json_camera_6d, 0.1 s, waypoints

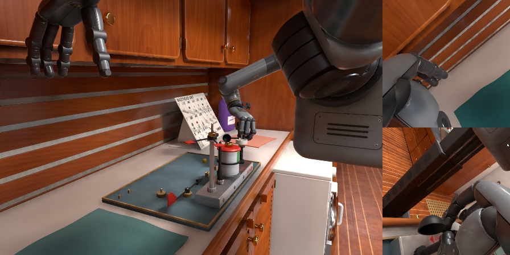R 210 48 1065, -7 100 -6, 36 -3 -93, 0, tips 17 37 107, 24 51 109, 6 44 64, -14 43 57. L -182 -94 437, 0 98 20, 87 10 -49, 96, tips 17 13 122, 29 -106 123, 6 -107 125, -18 -107 121. Base. Camera 390, -1 -98 -20
{"right": {"position": [0.210, 0.048, 1.065], "rotation": [0.929, 0.083, 0.360, 0.364, -0.033, -0.931], "gripper": 0.000, "thumb": [0.017, 0.037, 0.107], "index": [0.024, 0.051, 0.109], "middle": [0.006, 0.044, 0.064], "ring": [-0.014, 0.043, 0.057]}, "left": {"position": [-0.182, -0.094, 0.437], "rotation": [0.502, -0.173, 0.848, 0.865, 0.099, -0.492], "gripper": 0.096, "thumb": [0.017, 0.013, 0.122], "index": [0.029, -0.106, 0.123], "middle": [0.006, -0.107, 0.125], "ring": [-0.018, -0.107, 0.121]}, "base": [0.000, 0.000, 0.000]}

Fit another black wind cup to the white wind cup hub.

{"right": {"position": [0.201, 0.047, 1.070], "rotation": [0.685, 0.002, 0.728, 0.726, -0.086, -0.682], "gripper": 0.001, "thumb": [0.018, 0.042, 0.105], "index": [0.024, 0.045, 0.106], "middle": [0.006, 0.045, 0.063], "ring": [-0.014, 0.043, 0.057]}, "left": {"position": [-0.182, -0.093, 0.436], "rotation": [0.500, -0.172, 0.849, 0.866, 0.093, -0.491], "gripper": 0.096, "thumb": [0.017, 0.013, 0.122], "index": [0.029, -0.106, 0.123], "middle": [0.006, -0.107, 0.125], "ring": [-0.018, -0.107, 0.121]}, "base": [0.000, 0.000, 0.000]}
